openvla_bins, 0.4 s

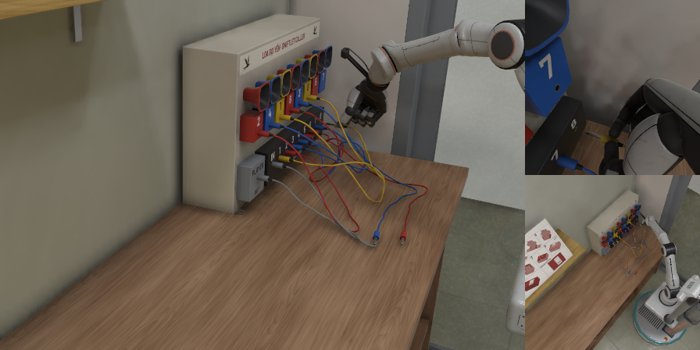R 232 -140 1994, -52 78 34, 36 -17 92, 0, tips 24 51 154, 26 79 157, 9 64 89, -14 61 79, -31 59 72. Base. Camera 684, 4 -93 -37

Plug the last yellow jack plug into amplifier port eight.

124 127 129 127 127 126 0 127 124 130 127 132 130 128 128 127 128 129 127 128 128 128 128 128 128
